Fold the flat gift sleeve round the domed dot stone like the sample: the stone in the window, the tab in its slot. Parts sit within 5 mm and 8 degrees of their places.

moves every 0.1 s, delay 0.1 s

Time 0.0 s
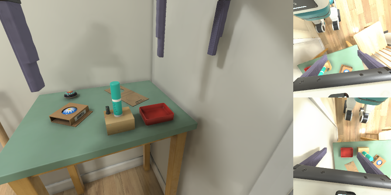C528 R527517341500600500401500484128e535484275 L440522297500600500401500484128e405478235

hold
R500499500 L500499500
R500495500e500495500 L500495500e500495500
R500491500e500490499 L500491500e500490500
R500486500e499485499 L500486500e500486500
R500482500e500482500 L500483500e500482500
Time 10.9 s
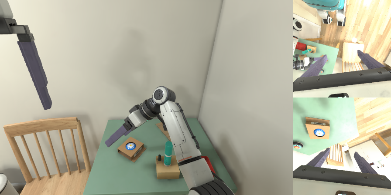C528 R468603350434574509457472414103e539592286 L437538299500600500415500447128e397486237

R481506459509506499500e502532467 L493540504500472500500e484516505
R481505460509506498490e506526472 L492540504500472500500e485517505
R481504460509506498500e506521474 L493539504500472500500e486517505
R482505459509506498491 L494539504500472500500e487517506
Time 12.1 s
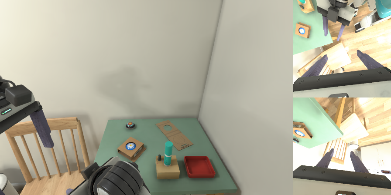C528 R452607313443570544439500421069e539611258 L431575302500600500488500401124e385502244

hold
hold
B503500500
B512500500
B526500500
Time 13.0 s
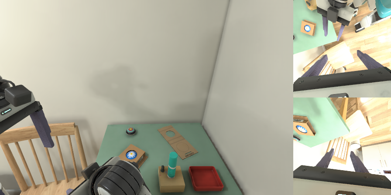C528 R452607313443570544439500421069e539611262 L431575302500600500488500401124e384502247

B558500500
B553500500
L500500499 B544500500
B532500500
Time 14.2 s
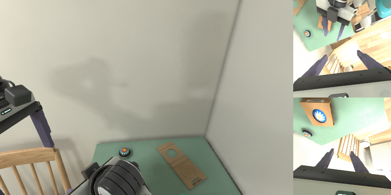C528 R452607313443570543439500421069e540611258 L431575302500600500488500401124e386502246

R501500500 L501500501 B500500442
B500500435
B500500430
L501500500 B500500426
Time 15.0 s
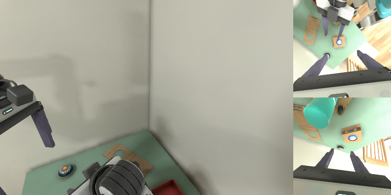C528 R452607313443570543439500421069e541611257 L431575303500600500488499401124e386502248

B500500423
B500500426
B500500430
B500500435
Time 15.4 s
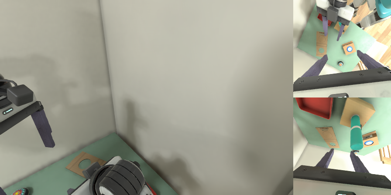C528 R452607313443570543439500421069e541611257 L431575303500600499488499401124e386502247

B500500442
R499500500 B500500449
B500500457
L499500500 B500500465
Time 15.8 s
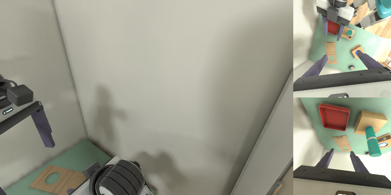C528 R452607314443570543439500421069e540611258 L431575303500600500488499401124e386502246

B500500474
L499500499 B500500483
R499500499 L499500499
hold
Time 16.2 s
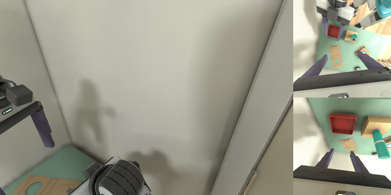C528 R452607314443570543439500421069e539611258 L431575302500600500488500401124e385502244

hold
hold
hold
R499501500 L499512505
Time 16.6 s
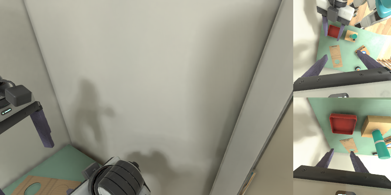C528 R452607313443570543439500421069e539611258 L431575302500600500488500401124e385502244

R497504501 L498526511
R497518501 L496539517
R499533501 L496546520
R500539500 L496549521e500526522
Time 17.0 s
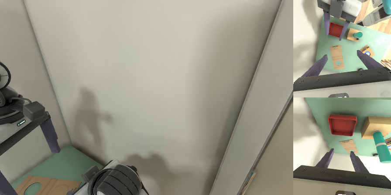C528 R451615314443570543439500421069e542613256 L430590309500600499488499401124e385508251

R500537499e520507492 L496549521
R500530500e517505497 L496549520
R501521500 L496549519
R501510500 L497547517e504528517
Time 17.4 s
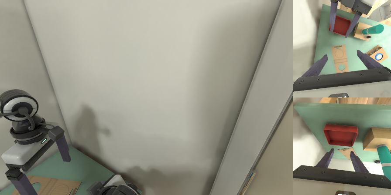C528 R451628314443570544439500421069e548615253 L428612318500600499488499401124e387519260

L497545514e503530514
L498538509e503526511
L499529505e502516506
L500515502
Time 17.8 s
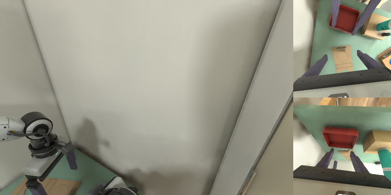C528 R451629314443570543439500421069e549615253 L427629322500600499488499401124e389530266

hold
hold
hold
L500509500501500500496
L500518501
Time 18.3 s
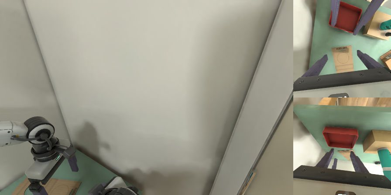C528 R451629314443570543439500421069e549615253 L427631322500600500488500401124e389531266

L500521500
L500520501
L500516500
L500511500500500500496
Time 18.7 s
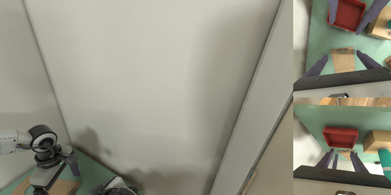C528 R451629314443570543439500421069e549615253 L427640322500600500488500401120e390536268

L500505501
L500502500500500500496
hold
R500501500 L500502500500500500496
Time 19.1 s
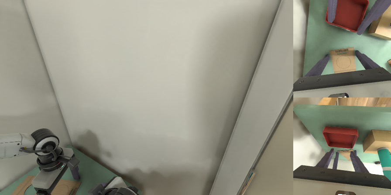C528 R451629314443570543439500421069e549615253 L427641323500600500488500401112e391537268

hold
L500502500500500500496
hold
L500502500500500500496
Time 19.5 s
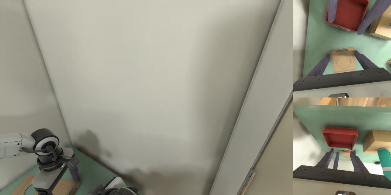C528 R451629314443570543439500421069e549616253 L427641323500600500488500401104e391537268

hold
L500502499501500500496
hold
L500502499500500500496
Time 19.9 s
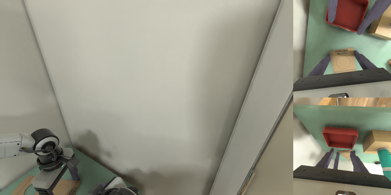C528 R451629314443570543439500421069e549616253 L427641323500600501488501401099e390537268

hold
L500502500500500500505
hold
hold
L506500502500503500500
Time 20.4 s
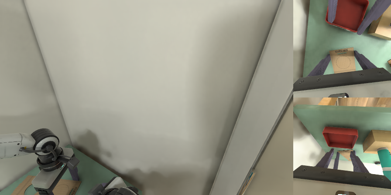C528 R451629314443570543439500421069e549616253 L427641323500600500488500401099e391537268

L514499505500506500500
L519498508501508500500
L519499509501509500500
L516499508500508500500
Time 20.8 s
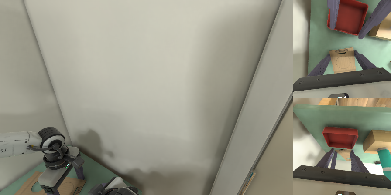C528 R451629314443570543439500421069e549615253 L433641325500600501478501402099e395537272

L513500506500507500523
L508500504
hold
hold
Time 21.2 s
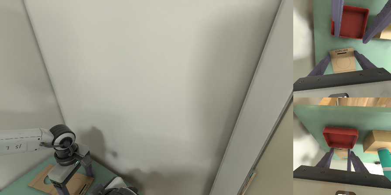C528 R451629314443570543439500421069e549615253 L438641327500600501471501404099e398538274

hold
hold
hold
hold
L494486501
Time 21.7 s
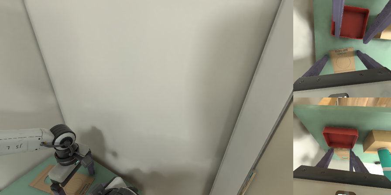C528 R451629314443570543439500421069e549615253 L438641327500600501471501404122e398538274

L487473504
L475473508e491486492
L462482511
L455491514
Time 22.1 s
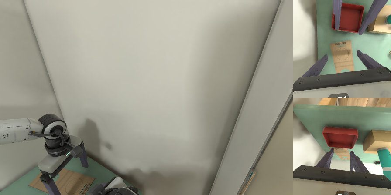C528 R451629314443570543439500421069e549616253 L427631331500600501471501404122e393533270

L452497514
L452500515
L453500514
L453500514
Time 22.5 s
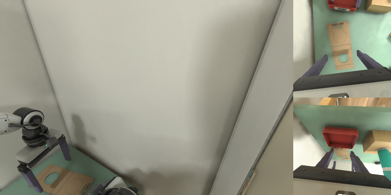C528 R451629314443570543439500421069e549616253 L406630337500600501471501404122e390537268

L456500514
L464500511
L475500508
L487500504
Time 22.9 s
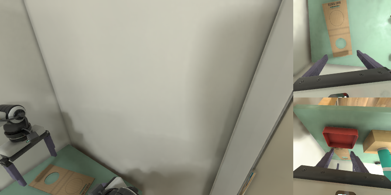C528 R451629314443570543439500421069e549616253 L391630342501600501471501404122e392541269

L496500502
hold
hold
L500510500500500501496
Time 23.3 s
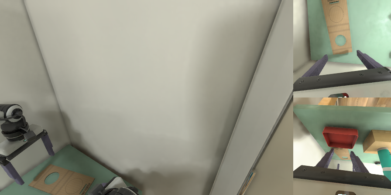C528 R451629314443570543439500421069e549616253 L389630342500600501471501404122e392541269

L500519500
L500523500499500500500
L499521501
L500517500500500500496
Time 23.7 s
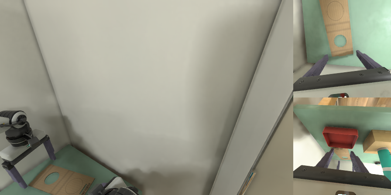C528 R451629314443570543439500421069e549616253 L389639342500600500471500404118e395547271

L500512500
L500506500
hold
hold
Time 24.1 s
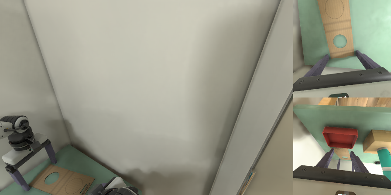C528 R451629314443570544439500421069e549616253 L389641342500600500471500404114e395549272

L500503500500500500496
hold
L499503500500500500496
hold
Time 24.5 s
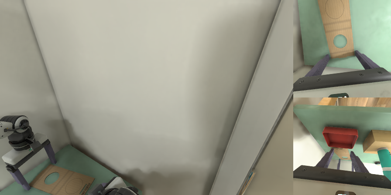C528 R451629314443570543439500421069e549616253 L389641342500600500470500404106e395549272

L499503499500500501496
hold
L500503499499500500496
hold
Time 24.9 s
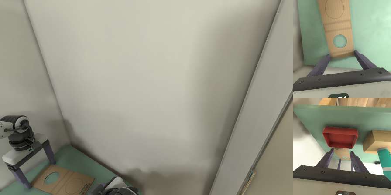C528 R451629314443570543439500421069e549616253 L389641342500600500470500404099e395549272

L500503499500500500496
hold
R499500500 L500503499499499500496
hold
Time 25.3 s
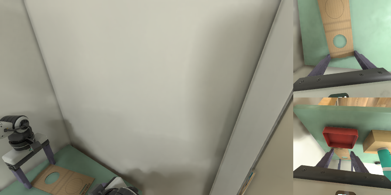C528 R451629314443570543439500421069e549616253 L389641342500600500471500404099e395549272

L500503499500500500505
hold
hold
hold
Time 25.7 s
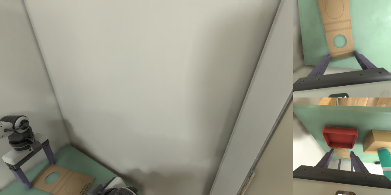C528 R451629314443570543439500421069e549616253 L389641342500600500471500404099e395549272

L499501500501500507500
L499498500504500515500
L499498499505500518500
L500498499505500519500e502487502
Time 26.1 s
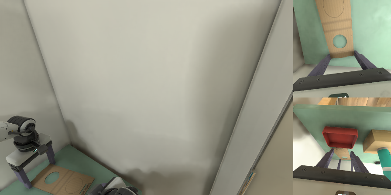C528 R451629314443570543439500421069e549615253 L389641342482598506471500404099e393543271

L501497499506500520500e503494503
L501497500506500521500e505502505
Re500501499 L501498500506500521500e510507507
L501499500505500520500e512510508
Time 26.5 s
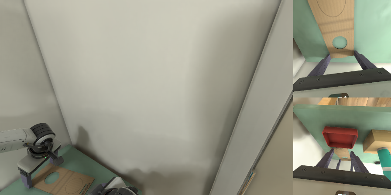C528 R451629314443570543439500421069e549616253 L390639342453587514471500404099e396543273

L501499499505500520500e515513510
L501498499506500520500
L501498500506500520500e520515511
L501499500505500517515e517519508
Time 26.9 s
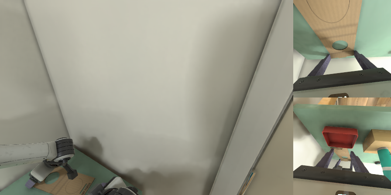C528 R451629314443570543439500421069e549616252 L390638342430568521471500404099e403548277

L501500499503500510500
hold
L499500500
hold
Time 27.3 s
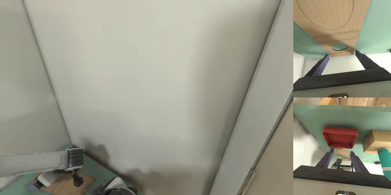C528 R451629314443570543439500421069e549616252 L390638342424561523471500404114e406552278

hold
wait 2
L504489498
L506478495499500499497
L501473485498500495500
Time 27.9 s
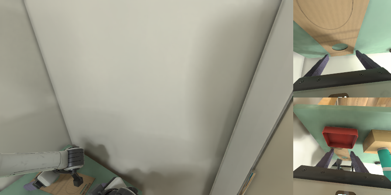C528 R451629313443570543439500421069e549616252 L392635341425562523471500404114e404548278

L492476473497499490500
L482484464496498486500
L476491460495498484494
L474494459495498483500
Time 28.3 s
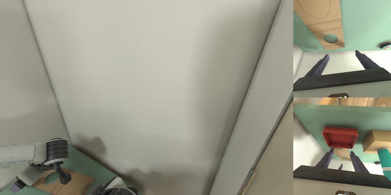C528 R451629314443570543439500421069e549616252 L387626329435574519471500404104e386538263

L475494458495498483496
L475494458495499483500
L475494458495499483497
L475493458495498483500
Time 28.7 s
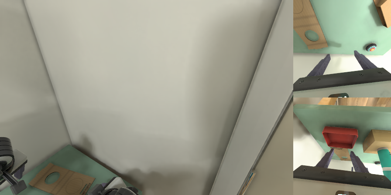C528 R451629314443570543439500421069e549616252 L376623311457589513473501404097e370536237

L475493459495498483496
L475493459495499483500
L476493459495499484497
L477499459495499484500
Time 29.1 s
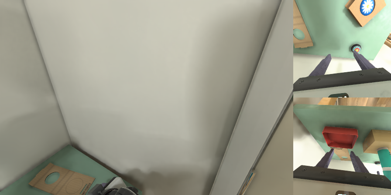C528 R451629314443570543439500421069e549616252 L365620293481598506475501403090e365540214

L479506464495499486500
L486515476496499491500
L493519489498499496500
L497513496
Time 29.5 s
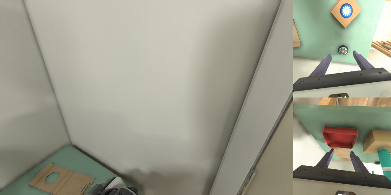C528 R451629314443570543439500421069e549616252 L357624280499600500476500403090e365542206

hold
hold
L501509501500500500495
L501519502500501500490
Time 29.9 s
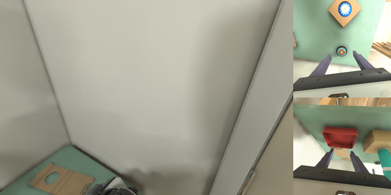C528 R451629314443570543439500421069e549616252 L357626279499600500477500403090e365542207

L501525502
L501525501500500500487
L500522500
L500518501
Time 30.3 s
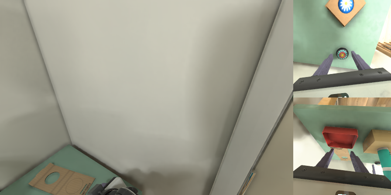C528 R451629314443570543439500421069e549616252 L357637280500600499476499403077e365543211

L500511500
hold
hold
L500499500500500500467
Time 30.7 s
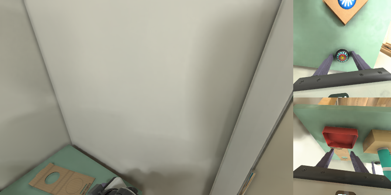C528 R451629314443570543439500421069e549616252 L357641280500600500476500403077e365543211

hold
hold
hold
hold
hold
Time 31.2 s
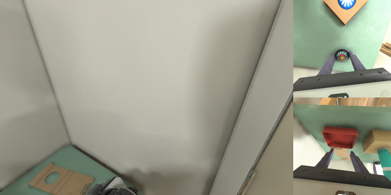C528 R451629314443570543439500421069e549616252 L357641280500600500476500403058e365543211

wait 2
L501488501
L504477503500499500500
L515475511500496500500
L528480520500493500500
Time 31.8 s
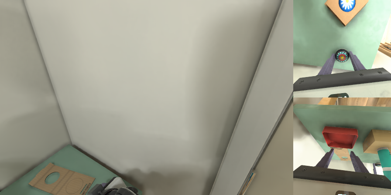C528 R451629314443570543439500421069e549616252 L359635281500600500478500402058e365542211

L536488526500491500500
L539496528500490500500
L541499528500489499500e505492533
L542499529501489499500
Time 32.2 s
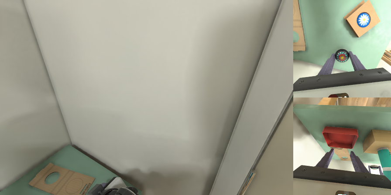C528 R451629314443570543439500421069e549616252 L375631292500600499492499400058e366540223

L541498529501489500500
L541499528500490500500
L541499528500490500500
L541498529501489499500
